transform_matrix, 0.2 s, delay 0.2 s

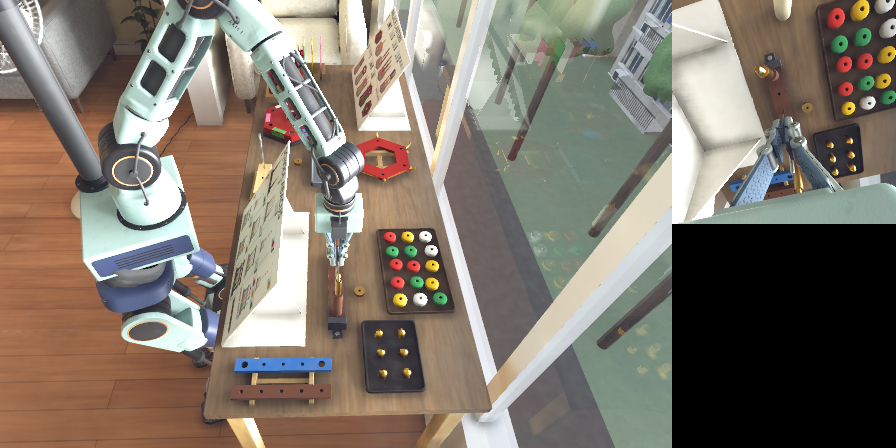R 385 -232 138, 0 0 -100, 93 -37 0, 4. Base. Camera 140 -758 921, 27 60 -75, 92 -39 2
matrix: 0.368 0.930 0.004 0.385 0.930 -0.368 0.004 -0.232 0.005 0.002 -1.000 0.138; gripper: 0.004
base: 0.000 0.000 0.000

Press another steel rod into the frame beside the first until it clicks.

matrix: 0.368 0.930 0.002 0.385 0.930 -0.368 0.004 -0.232 0.004 0.001 -1.000 0.127; gripper: 0.000
